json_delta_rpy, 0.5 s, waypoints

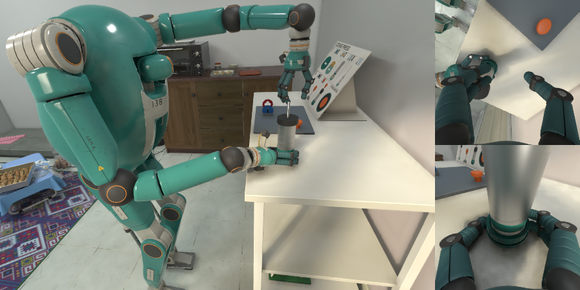R 545 11 796, 68 67 -28, 72 -68 12, 66, tips 0 -43 146, 12 37 145, -12 42 145. L 575 105 960, 0 -1 -100, 84 53 -1, 56, tips 0 37 145, 12 -36 147, -12 -36 147. Base. Camera 459 -687 1205, -18 86 -47, 98 16 -7

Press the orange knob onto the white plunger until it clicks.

{"right": {"position": {"x": -0.1, "y": 0.1, "z": -0.6}, "grip": 0.51, "thumb": {"thumb_x": 0.0, "thumb_y": 0.9, "thumb_z": -1.0}, "index": {"index_x": 0.0, "index_y": -0.4, "index_z": 0.2}, "middle": {"middle_x": 0.0, "middle_y": -2.0, "middle_z": 0.0}}, "left": {"position": {"x": 28.9, "y": 98.0, "z": -57.1}, "rotation": {"roll": -0.1, "pitch": 0.1, "yaw": 20.6}, "thumb": {"thumb_x": 0.0, "thumb_y": -0.9, "thumb_z": 0.1}, "index": {"index_x": 0.0, "index_y": 0.0, "index_z": 0.1}, "middle": {"middle_x": 0.0, "middle_y": 0.0, "middle_z": 0.1}}}
